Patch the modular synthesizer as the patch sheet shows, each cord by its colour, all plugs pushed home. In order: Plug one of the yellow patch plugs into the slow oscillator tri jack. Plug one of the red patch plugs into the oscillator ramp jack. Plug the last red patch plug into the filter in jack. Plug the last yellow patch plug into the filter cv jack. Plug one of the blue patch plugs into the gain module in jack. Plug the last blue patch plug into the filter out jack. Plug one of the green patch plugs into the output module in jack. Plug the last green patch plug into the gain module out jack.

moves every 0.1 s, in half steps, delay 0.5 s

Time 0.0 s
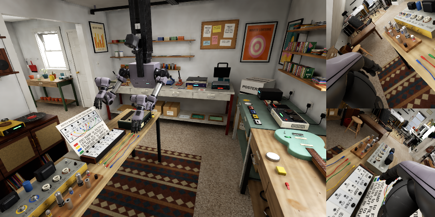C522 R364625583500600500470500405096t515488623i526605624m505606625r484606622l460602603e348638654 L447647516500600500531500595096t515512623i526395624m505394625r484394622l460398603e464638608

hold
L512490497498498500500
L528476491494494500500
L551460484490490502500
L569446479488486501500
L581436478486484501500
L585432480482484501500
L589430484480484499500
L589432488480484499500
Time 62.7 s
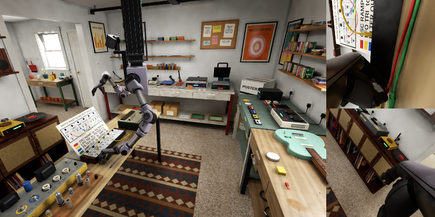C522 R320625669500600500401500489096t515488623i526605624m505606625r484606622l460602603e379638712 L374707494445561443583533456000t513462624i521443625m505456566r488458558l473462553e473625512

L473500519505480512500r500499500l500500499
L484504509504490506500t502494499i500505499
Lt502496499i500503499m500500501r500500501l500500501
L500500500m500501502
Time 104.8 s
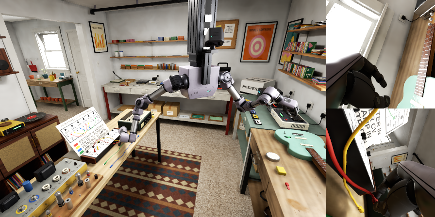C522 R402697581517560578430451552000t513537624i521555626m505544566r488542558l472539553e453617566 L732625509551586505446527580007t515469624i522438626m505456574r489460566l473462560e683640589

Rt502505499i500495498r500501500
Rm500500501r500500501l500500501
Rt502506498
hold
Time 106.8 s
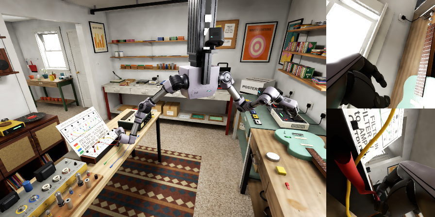C522 R393698582503557582429443542000t512538624i521556626m505544569r488541561l473539556e459626565 L732626509551586506446527580007t515469624i522438626m505456574r489460566l473462560e683640589

R460480462477472529500t506514496i499487495m500500497
R450480462475470531500t506509497i499492497l500501498
R445480466475470529500m500501498r500501499
R449484474479476521500m500501499
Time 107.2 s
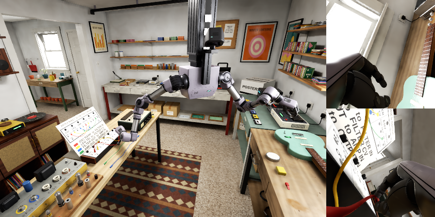C522 R392693578488563577432438540000t510538624i521554625m505544567r488541559l473539554e453617570 L732625509551586505446527580007t515469624i522438626m505456574r489460566l473462560e683640589

R461490484483484513500t504511497i499490496
R478496491492490508500t504513496i499488495
R494498498498496504500t504511497i499490496r500500499
R500500500t504509498i500493498
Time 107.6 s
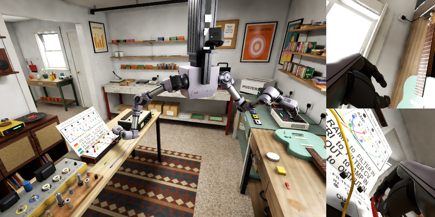C522 R382689568458569559439430537000t511538624i521554626m505544564r488542557l472540552e450611571 L732625509551586505446527580007t515469624i522438626m505456574r489460566l473462560e683640589

Rm500500501r500500501
hold
R500500496i499491497 B500499499
R502500492 B500499497
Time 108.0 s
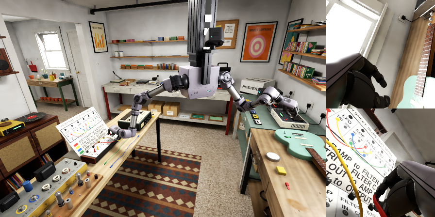C522 R374687565446569547441428538000t512537624i521554626m505545563r488543556l472540551e449609572 L732625509551586506446527580007t515469624i522438626m505456574r489460566l473462560e683640589

R503500486500498500500 B499499495
R505500482500496500500 B499499494
R505500478500496500500 B499499492
R507500472500496500500 B499498491
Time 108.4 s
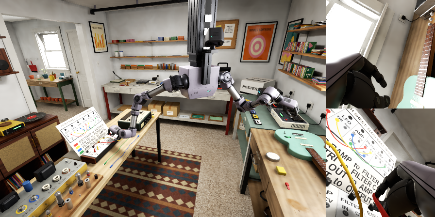C522 R374687565445569547441428538000t513538625i521555626m505545564r488543557l472540551e449609572 L732625509551586505446527580007t515469624i522438626m505456574r489460566l473462560e683640589

R509500468500496500500 B499498489
R508500464500496500500 B499498487
R510500460500494500500 B499497485
R512500456500492500500 B499497484
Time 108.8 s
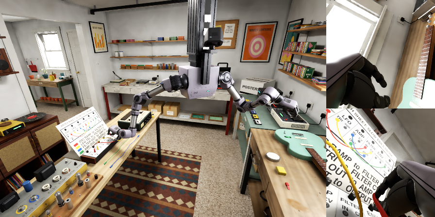C522 R374687565445569547441428538000t512537625i521555626m505545564r488543557l472540551e448609573 L730625507552586505448527581007t515469624i522438626m505456574r489460566l473462560e682640588

R512500452500492500500 B499497483
R514502449500494500500 B498497482
R514500447500492500500 B498496481
R515500445500492500500 B498496480
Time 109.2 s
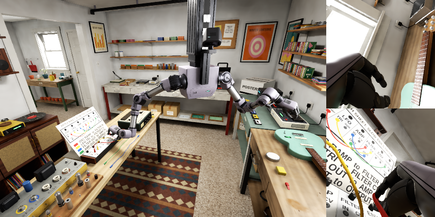C522 R374688565446569547441428538000t512537625i521555626m505545564r488543557l472540551e447611576 L726625501552586503451527583007t515469624i522438626m505456574r489460566l473462560e681640584

R515500441500492500500 B499496479
R517500439500490500500t502509497l500500501 B499496478
R517500437498490500500 B498496477
R517500437500490500500 B497496477
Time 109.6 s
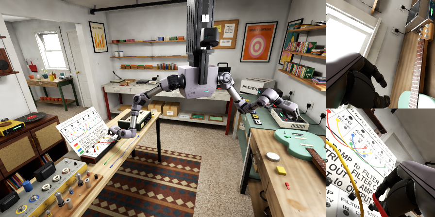C522 R374687564446569547441428538000t512537625i521555626m505545564r488543557l472540551e446613580 L720625493552586500455527585007t515469624i522438626m505456574r489460566l473462560e680640578

R517500435500490500500 B498496477
R517500433500490502500 B498495476
R517500433500490502500 B498495476
R517500435500490500500i499491496 B498495476
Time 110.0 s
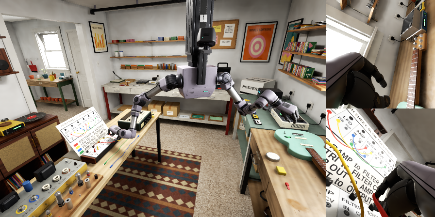C522 R374687564446569547441428537000t512537624i521555626m505545564r488543557l472540552e446617584 L711625484552586497461527588007t515469624i522438626m505456574r489460566l473462560e677640572

R517500437500490500500i499492497l500500499 B498496476
R517500437500490500500 B498496477
R517502437500490500500 B498496477
R517502439498492500500 B498496477
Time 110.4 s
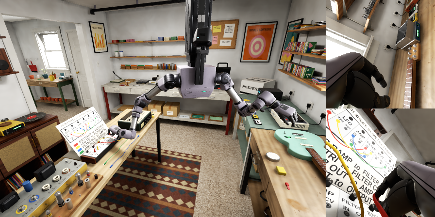C522 R374687564445569547441428538000t512538624i521555626m505545564r488543557l472540552e447623589 L702625474551586493467527591007t515469624i522438626m505456574r489460566l473462560e674640564

R515500443498492500500 B498496479
R515500445500492500500 B498496480
R515500445500492502500 B499496480
R514500451500492502500 B499497482
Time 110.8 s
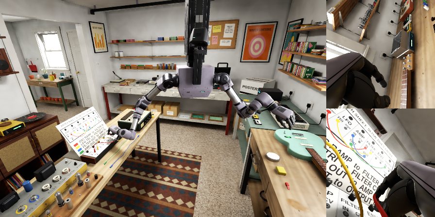C522 R374687564446569547441428537000t512538624i521555626m505545564r488543557l472540551e449629593 L691625466551585489474527593007t515469624i522438626m505456574r489460566l473462560e670640557

R512500452500492500500 B498497483
R512500456500492500500 B498497484
R510500460500494500500 B499497485
R510500464500496500500 B499497487
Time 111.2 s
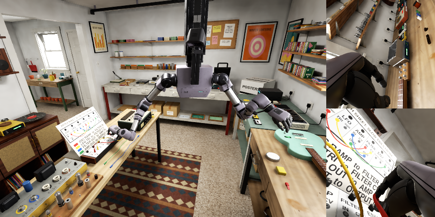C522 R374687565446570547441429538000t512538624i521555626m505545564r488543557l472540551e451635595 L681625458550586486480527594007t515469624i522438626m505456574r489460566l473462560e666640551

R507500468500496500500 B499498489
R505500474500496500500 B499498490
R505500478500496500500 B500499492
R505500482 B500499494
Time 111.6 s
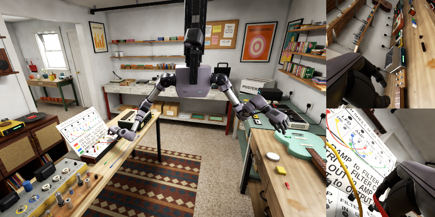C522 R374687565445569547441428538000t512538624i521555626m505545564r488543557l472540551e453639597 L673626453549586483485527595007t515469624i522438626m505456574r489460566l473462560e663640546

R505502488500498500500 B499499496
R502502494 B499499497
R500500498
R502498494 B500500499
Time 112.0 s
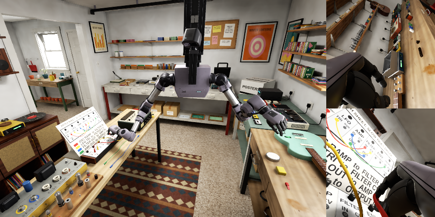C522 R374687565446569547441428538000t512538624i521555626m505545564r488543557l472540551e455641597 L668625450548586482488527596007t515469624i522438626m505456574r489460566l473462560e661640543

R502498490500498500500 B500500497
R503500488 B500499495
R505500484500498500500t504508498l500500501 B501499494
R507500478500496500500 B501498492
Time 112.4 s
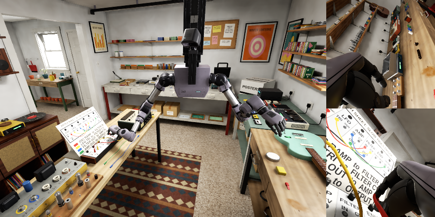C522 R374688565446569547441428538000t512538624i521555626m505545564r488543557l472540551e456642597 L666626449548586481490527596007t515469624i522438626m505456574r489460566l473462560e660640542

R509502474500496500500 B500498490
R509500470500496500500 B500498488
R510500466500494500500 B500497487
R512500460500494500500 B500497486
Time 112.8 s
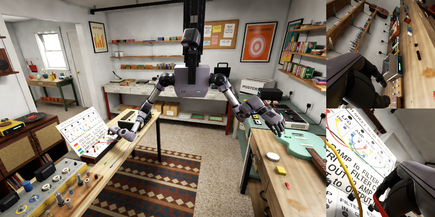C522 R374687565446569547441428538000t512538624i521555626m505545564r488543557l472540551e456643597 L664625448548586481491527596007t515469624i522438626m505456574r489460566l473462560e659640541

R512500458500494500500 B500497484
R514500455498492500500 B500496482
R514500453498492500500 B500496482
R514500449500492500500 B500496480
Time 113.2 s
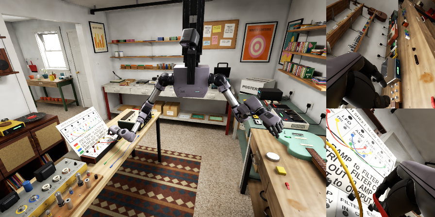C522 R374687565446569547441428538000t512537624i521555626m505545564r488543557l472540552e457644596 L659625444547586479494527596007t515469624i522438626m505456574r489460566l473462560e657640538

R517500445500492500500 B500496479
R517500445500490500500 B500496479
R517500443500490502500 B501495478
R519500443500492502500 B501495478
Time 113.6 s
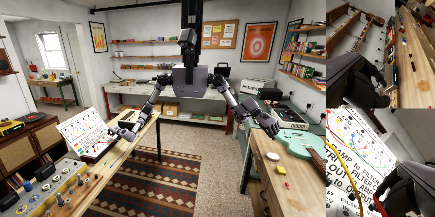C522 R374688565446570547441429538000t512537624i521555626m505545564r488543557l472540552e459646596 L650625440546586477499527596007t515469624i522438626m505456574r489460566l473462560e653640534

R519500439500490500500 B500495477
R519500441500490500500 B500495477
R521500439500490500500 B500495476
R519498437500490500500 B500495476
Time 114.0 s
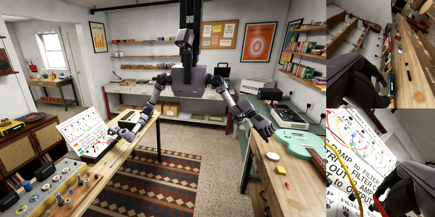C522 R374687564445570547441428537000t512537624i521555626m505545564r488543557l472540552e461649596 L638625435545586474505527596007t515469624i522438626m505456574r489460566l473462560e647640529

R519500439500490500500 B500496476
R519502441500490500500 B500496477
R519500439498490500500 B500495477
R517500443500492500500 B501495478
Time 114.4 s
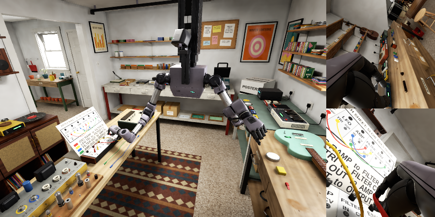C522 R374688564445569547441428537000t512537624i521555626m505545564r488543557l472540552e463650594 L625626430543586471512527596007t515469624i522438626m505456574r489460566l473462560e641640523

R517500445500492500500 B501495478
R517500445500492500500 B500496479
R516500449500492500500 B500496480
R516500451500492500500 B500496480
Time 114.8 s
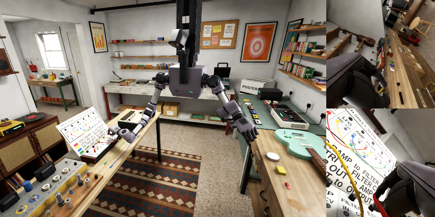C522 R374688564445569547441428537000t512537624i521555626m505545564r488543557l472540552e465651593 L611625426540585468519527594007t515469624i522438626m505456574r489460566l473462560e634640517

R514500453500492500500 B500496481
R514500457500492500500 B500497483
R512500460498494500500 B500497485
R510500464498494500500 B500497486
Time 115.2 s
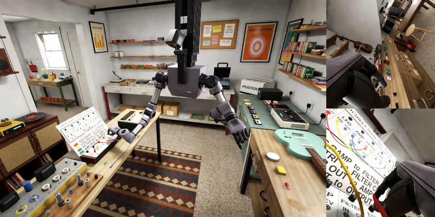C522 R374687564445569547441428538000t512537624i521555626m505545564r488543557l472540552e466650591 L598625423538586465525527593007t515469624i522438626m505456574r489460566l473462560e627640513

R509500468500494500500 B500497487
R509500472 B500498489
R507500474500496500500 B500498491
R505500480 B500498493
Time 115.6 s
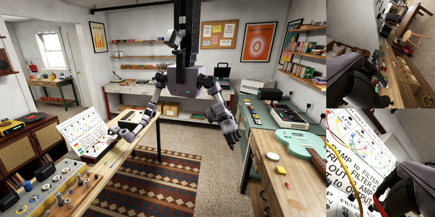C522 R374687564445569547441428537000t512537624i521555626m505545564r488543557l472540552e467650591 L588625421536586463530527591007t515469624i522438626m505456574r489460566l473462560e621640509

R505500486500498500500t502509498 B500499494
R502500490500498500500 B500499496
R502500492 B501500498
R500500498
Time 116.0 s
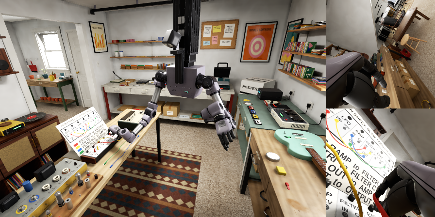C522 R374687564445569547441428538000t512537624i521555626m505545564r488543557l472540552e467649590 L580625420535586462533527590007t515469624i522438626m505456574r489460566l473462560e616640507

hold
hold
hold
hold
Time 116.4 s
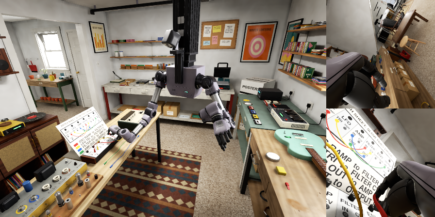C522 R374688565445569547441428538000t512538625i521555626m505545564r488543557l472540552e467649590 L577625420534586461535527590007t515469624i522438626m505456574r489460566l473462560e615640506

R500498500486500497500
R500496502470500495500t503511496i499489495l500500499
R500496504458498492500m500500499r500500499
R500496504452498490500
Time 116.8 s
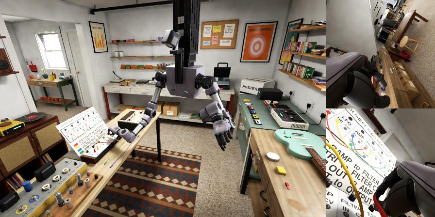C522 R374688564445569547441428538000t512538625i521555626m505545564r488543557l472540552e467649590 L577625420534586461535527590007t515469624i522438626m505456574r489460566l473462560e615640506

R498496506450500490500
R498496504450500490500
R500496504450500490500
R500498504452498492500t505511496
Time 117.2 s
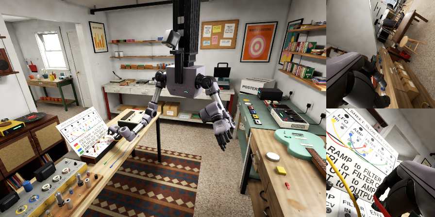C522 R374687564447577536439436548000t511538624i521555626m505545564r488543557l472540552e469650592 L577625420534586461535527590007t515469624i522438626m505456574r489460566l473462560e615640506

R498498504450498492500
R498498504450498490500
R500498504450498490500t505514496i499487495
R500502502452498490500t504513497i499488496
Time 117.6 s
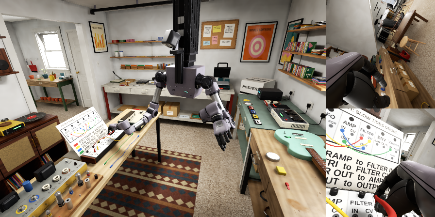C522 R374687563454589503435464567000t511538624i521554625m505545563r488543556l472540551e471653602 L577625420534586461535527590007t515469624i522438626m505456574r489460566l473462560e615640506

R494506496460500490500t505515495i499486494
R489510487468500493500t505517494i499483493
R485516477482498497500t506519493i499481491
R485520475t506521492i498479490
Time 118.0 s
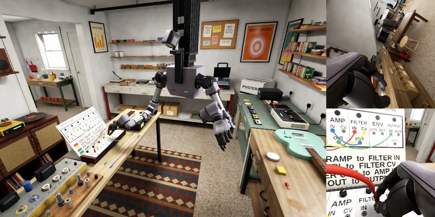C522 R374687563460586468432496574000t511538624i521554625m505545563r488543556l472540551e470654614 L577625420534586461535527590007t515469624i522438626m505456574r489460566l473462560e615640506

R491510482500500500500t506514495i499486494m500500499r500500499l500501499
R496502494t506512496i499488495
Rt506511497i499490496
hold
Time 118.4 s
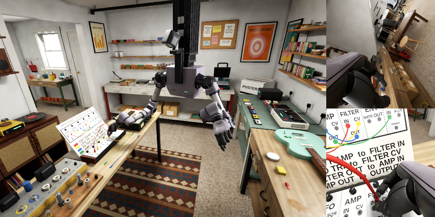C522 R372688560465576445433520571000t511539624i521554626m505545563r488543556l472540551e467652623 L577625420534586461535527590007t515469624i522438626m505456574r489460566l473462560e615640506

hold
hold
hold
hold
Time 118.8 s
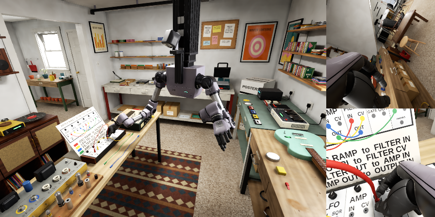C522 R371690557465576445433521571000t511538624i521554626m505545562r488543555l472541551e466652620 L577625420534586461535527590007t515469624i522438626m505456574r489460566l473462560e614640506

hold
hold
hold
hold
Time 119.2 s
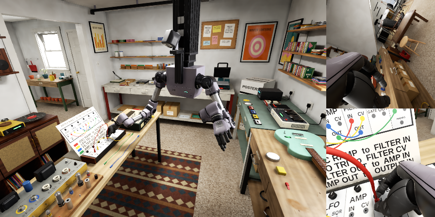C522 R371690557465576445433521571000t511538624i521554626m505545562r488543555l472541550e466652620 L577625420534586461535527590007t515469624i522438626m505456574r489460566l473462560e614640506

R500498502504500492500
R500498504507500486500
R498500502t506513495i499488495
R500506502502500496500t506512496i499489496
R502508502
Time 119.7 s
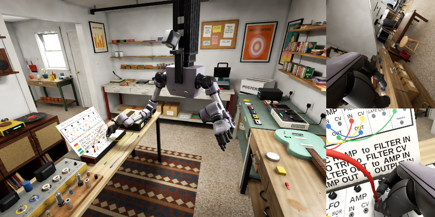C522 R371690557465576445433521571000t511538624i521554626m505545562r488543555l472541550e466652619 L577625420534586461535527590007t515469624i522438626m505456574r489460566l473462560e615640506

R500506500
R500506500
hold
hold
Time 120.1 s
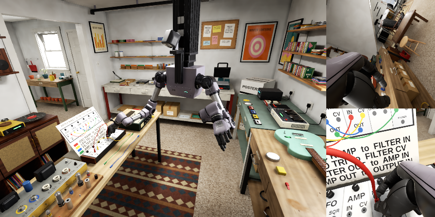C522 R371691558470579447434523571000t511538624i521555626m505545562r488543555l472541550e464652619 L577625420534586461535527590007t515469624i522438626m505456574r489460566l473462560e615640506

R502504500
R502508500
R502512500t504513496i499487495
R502516502t505515495i499485494
